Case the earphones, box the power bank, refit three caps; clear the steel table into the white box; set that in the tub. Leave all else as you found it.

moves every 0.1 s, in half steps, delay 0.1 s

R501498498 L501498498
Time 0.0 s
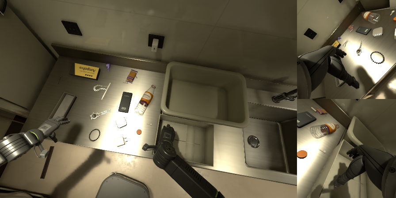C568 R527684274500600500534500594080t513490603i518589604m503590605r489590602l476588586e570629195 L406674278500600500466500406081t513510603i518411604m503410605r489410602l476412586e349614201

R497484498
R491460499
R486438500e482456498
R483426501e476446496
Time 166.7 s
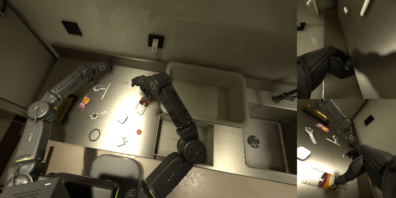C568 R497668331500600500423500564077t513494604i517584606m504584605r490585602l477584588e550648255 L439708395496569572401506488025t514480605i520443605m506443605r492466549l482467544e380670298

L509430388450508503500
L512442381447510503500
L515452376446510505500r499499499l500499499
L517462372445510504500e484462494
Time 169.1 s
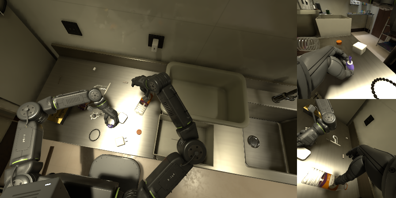C568 R497668331500600500423500564077t513494604i517584606m504584605r490585602l477584588e550648255 L455711293489575435401500517025t513480605i520443605m505443605r491464547l482465543e371670296

Lt500489498i499506499m500505499
R498500499 Lt500488497m500506498
Lt500487497i499507498
hold
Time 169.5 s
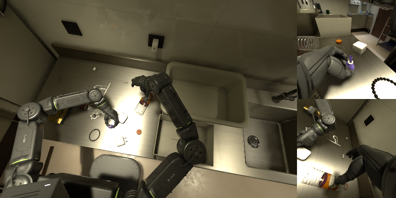C568 R497668331500600500423500564077t513494604i517584606m504584605r490585602l477584588e550648255 L455711293489575435401500517024t514480604i520443605m505443605r491464547l482465543e371671296

L498498499
hold
hold
hold
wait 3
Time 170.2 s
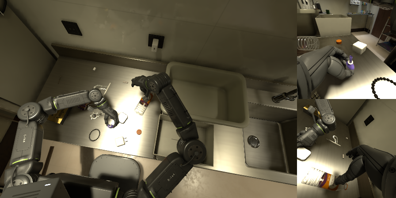C568 R497668331500600500423500564077t513494604i517584606m504584605r490585602l477584588e550648255 L455711293489575435401500517025t513480605i521442605m505443605r491464547l482465543e371670296

hold
Lt500491498i499505499m500504499
L499502497t500497500i500501500m500501500
Lt500501500i500499500m500499500
Lt500501500i500499500m500498500
Lt500502500i500498500m500497500
Lt500502500i500498500m500497500
Lt500506500i500494500m500493500r500500501l500500501
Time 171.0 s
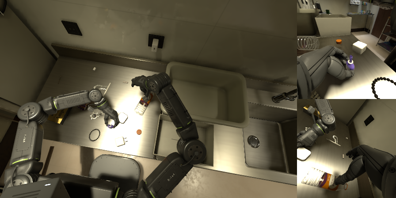C568 R497668331500600500423500564077t513494604i517584606m504584605r490585602l477584588e550648255 L455712293489575435401500517030t513483605i521440605m505440605r491464547l482465543e371671296

Lt500507500i500492500m500492500r500501504l500501503
Lt499505500i499494500l501502505
Lr500501506l500501503
hold
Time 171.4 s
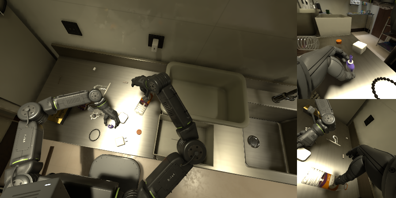C568 R497668331500600500423500564077t513494604i517584606m504584605r490585602l477584588e550648255 L455712293489575435401500517043t513489605i520433605m505433605r491465551l482467546e371671296

Lr500500505l500500501
Lr500500504
Lr500500504l501500501
Ll501500501
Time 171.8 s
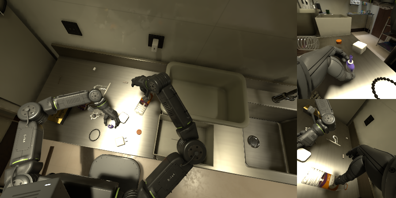C568 R497668331500600500423500564077t513494604i517584606m504584605r490585602l477584588e550648255 L455712293489575435401500517044t512489605i520433605m505433605r491466557l482467548e371671296

Ll500500501
L499494504l500500501
L504472522l500500502
L507448540502496501500r500500499
L506430552511484505500
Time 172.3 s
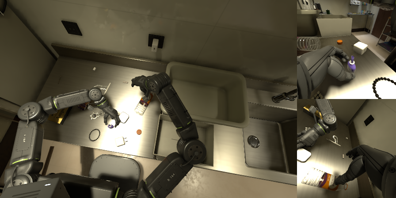C568 R497668331500600500423500564077t513494604i517584606m504584605r490585602l477584588e550648255 L456708296489575435401500516044t512489605i520433605m505433605r491466558l482467550e372669297

L499422552521466509500r500500498
L486422543532448514500e449414486
L473424530539436517500
L462428518543428519500
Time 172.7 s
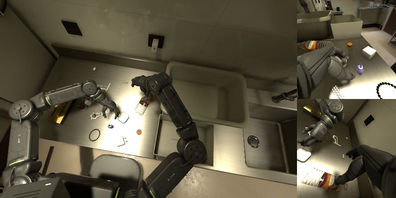C568 R497669331500600500423500564077t513494604i517584606m504584605r490585602l477584588e550648255 L456698304496582443400493497044t512489605i520433605m505433605r491466556l482467550e369662296

L456430509546424518500
L451432501547424519500
L447434496547424519500
L445438492547424519500e457390431
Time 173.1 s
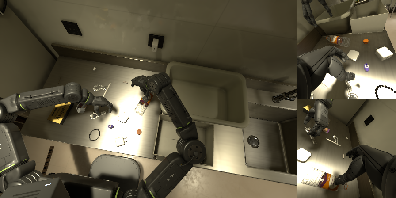C568 R497668331500600500423500564077t513494604i517584606m504584605r490585602l477584588e550648256 L449688306505594466412488455044t512489605i520433605m505433605r491466556l482467550e356644288

L445442490546424518500
L447446489541428518500
L454454489536438514500
L470470495527458510500
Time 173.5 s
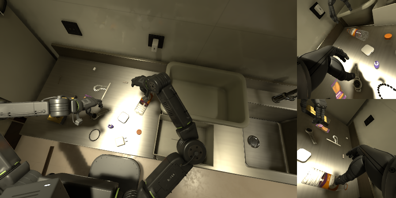C568 R497668331500600500423500564077t513494604i517584606m504584605r490585602l477584588e550648256 L439678305503600494442497419044t512489605i520433605m505433605r491466556l482467550e350625276

L483484496
L494494498505490503500
hold
hold
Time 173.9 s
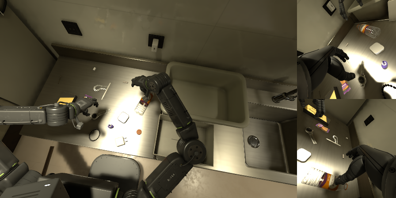C568 R497668331500600500423500564077t513494604i517584606m504584605r490585602l477584588e550648256 L437676305500600501450501413044t512489605i520433605m505433605r491466556l482467550e350622274

hold
B500501500
B500509500
B500524500
B500539500
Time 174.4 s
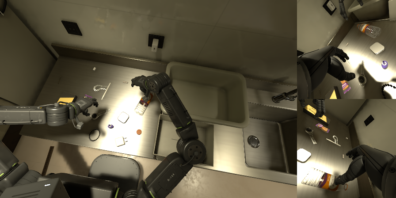C568 R497669331500600500423500564077t513494604i517584606m504584605r490585602l477584588e548648256 L437676305500600500450500413044t512489605i520433605m505433605r491466556l482467550e349622274

B500549500
B500555500
B500556500
B500552500
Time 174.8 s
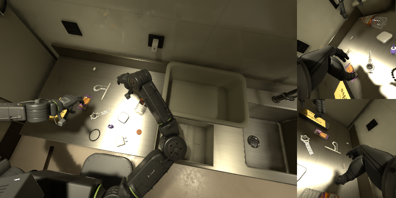C568 R472668335500600500423500564077t513494604i517584606m504584605r490585602l477584588e522648260 L412676309500600500450500413044t512489605i520433605m505433605r491466556l482467550e323622278

B500543500
B500530500
B500515500
hold
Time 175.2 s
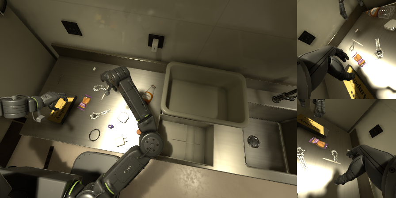C568 R455668338501600500423501564077t513494604i517584606m504584605r490585602l477584588e509648262 L395676312501600500450501413044t512489605i520433605m505433605r491466556l482467550e310622281

hold
hold
hold
hold
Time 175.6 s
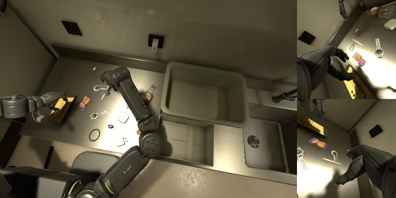C568 R457669337500600500423500564077t513494604i517584606m504584605r490585602l477584588e509648262 L397676312500600500450500413044t512489605i520433605m505433605r491466556l482467550e310622281

hold
hold
hold
Rm500498500
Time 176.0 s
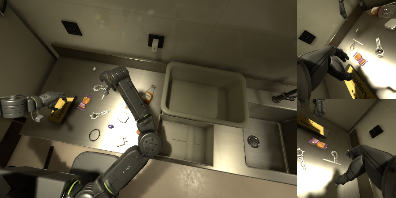C568 R456668337500600500423500564077t513494604i517584606m504584605r490585602l477584588e509648262 L396676312500600500450500413044t512489605i520433605m505433605r491466556l482467550e310622281

Rt499499500i498502499m500481497r500490500l500497501
Rt500497500i497504499m500464484r500469493l502477504
Rt500496499i496505498m501458466r502452470l505455492
Ri497503499m502471462r502461457l506453469
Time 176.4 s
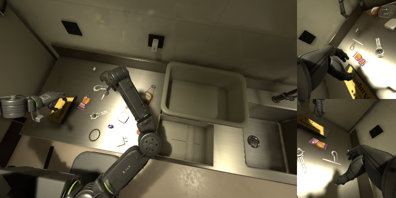C568 R456668337500600500423500564070t513493604i516586605m503565601r489572602l477577590e509648262 L396676312500600500450500413044t512489605i520433605m505433605r491466556l482467550e310622281

Rm501488473l503472462
Rt500499500l501494472
hold
Rr500500498l501500497
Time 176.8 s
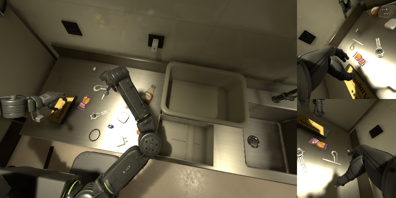C568 R456668337500600500423500564060t513490603i513589604m505537563r491533559l482533554e509648262 L396676312500600500450500413044t512489605i520433605m505433605r491466556l482467550e310622281

Rt500504501i500499500r500501497l500500497
R489506509505498496500t500511501i500494501
R475518524512494493500t500511501i500489501l500500498
R453536546522488488500t500513500i500489500r500500499
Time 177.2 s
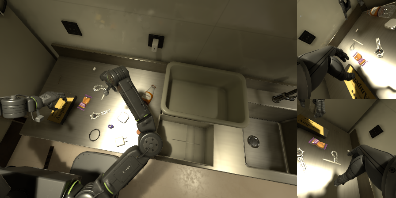C568 R456669338501600501423500563050t513497605i513583606m505537563r491534556l482533551e508648263 L396676312500600500450500413044t512489605i520433605m505433605r491466556l482467550e310622281

R435554565533484483500t500511500i500492499
R421564580540482479500t500512500i500492499
R411570587544480477500t500513500i500488500
R409572591545478475500i500487500e432526556
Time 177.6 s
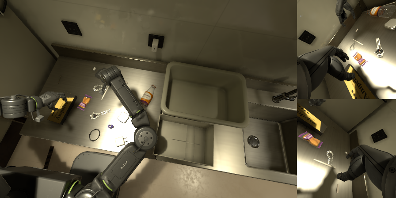C568 R446677349509598518418497557030t513511605i513571605m505537563r492534555l482533550e501652271 L396676312500600500450500413044t512489605i520433605m505433605r491466556l482467550e310622281

R408574592545478475500t500504500i500495500m500500499e425532556
R408576592545478475500t500497500e415534556
R409576593547478476500t500501500i500498500e409540555
R410576592547478476500t500511498i501487498r500500499l500500499
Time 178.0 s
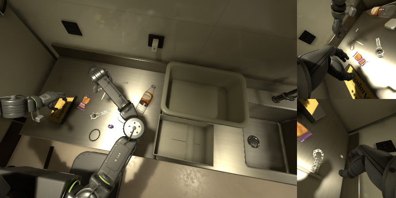C568 R433688363518590539412497547021t513516605i513563605m505537562r492534555l482533550e491655278 L396676312500600500450500413044t512489605i520433605m505433605r491466556l482467550e310622281

R414572590546478478500t500501500i499500500
R424564575540480479500t500505499i500496499r501500500l501500500
R439552560533484483500t500497501i499504501m500500501r500500501l500500501
R460532538522490488500
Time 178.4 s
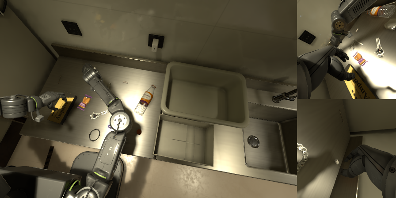C568 R420699379522576561407498536015t513520604i513559605m505537562r492534555l482533549e476662285 L396676312500600500450500413044t512489605i520433605m505433605r491466556l482467550e310622281

R480518520
R493506507507498497500t500499500
hold
hold
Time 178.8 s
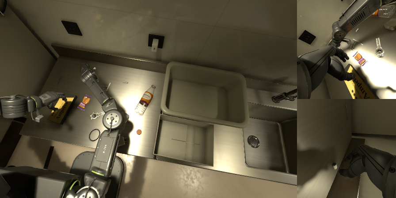C568 R415703384523569569405500531016t513519605i513560606m505536563r492534556l482533550e469666287 L396676312500600500450500413044t512489605i520433605m505433605r491466556l482467550e310622281

hold
hold
hold
R502498497
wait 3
R502516504
R502532511
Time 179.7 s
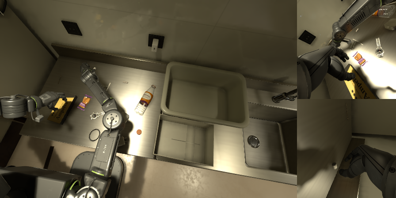C568 R415704385523568569405500531017t513519605i513560606m505536563r492534556l482533550e468666287 L396676312500600500450500413044t512489605i520433605m505433605r491466556l482467550e310622281

R503540517
R506540521
R509536523
R508530524503498499500
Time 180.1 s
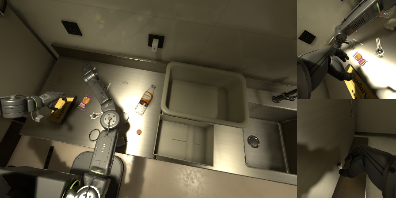C568 R415711388523569569405500531017t513519605i513560606m505536563r492534556l482533550e463671287 L396676312500600500450500413044t512489605i520433605m505433605r491466556l482467550e310622281

R506520516
hold
hold
hold
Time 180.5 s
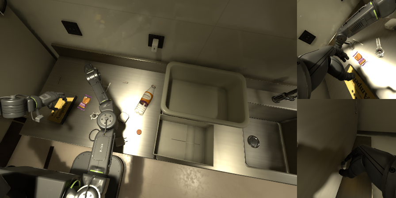C568 R416713391522568570405500530017t513519605i513560606m505536563r492534556l482533550e460673287 L396676312500600500450500413044t512489605i520433605m505433605r491466556l482467550e310622281

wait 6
Rt500505500i500494500
hold
Rt500505500i500494500
Rt500505500i501494500
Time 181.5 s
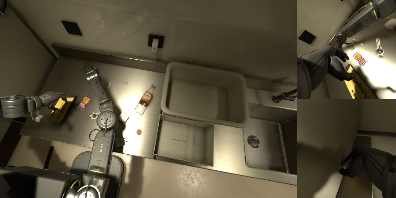C568 R416713391522568570405500530010t513523605i513555606m505536563r492534556l482533550e460673287 L396676312500600500450500413044t512489605i520433605m505433605r491466556l482467550e310622281

Ri501494500
Rt500504500i501493500
Rt500505500
Rt500504499i500495498m500500499r500500499l501500499
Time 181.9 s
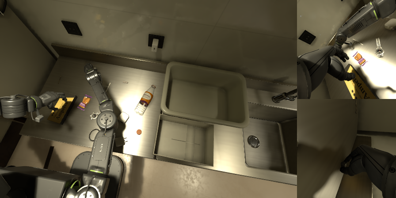C568 R416713391522568570405500530005t513526605i514550606m505537563r492534556l482533550e460673287 L396676312500600500450500413044t512489605i520433605m505433605r491466556l482467550e310622281

Rt501509497i501491496m500500497r500500498l501500498
Rt501509497i501490496r500500497
Rt501511497i502490497m500500497l501500498
R502498494m500500497r500500498l501500498
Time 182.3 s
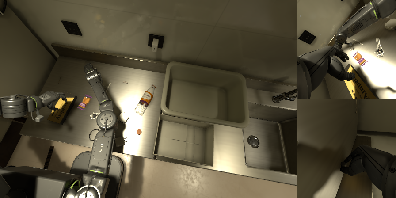C568 R416713391522568570405500530003t513527605i513549605m505537560r492534554l482533549e460673287 L396676312500600500450500413044t512489605i520433605m505433605r491466556l482467550e310622281

Rr500500498
Ri501489496m500500497r500500498l500500498
hold
Rm500500497r500500498l500500498
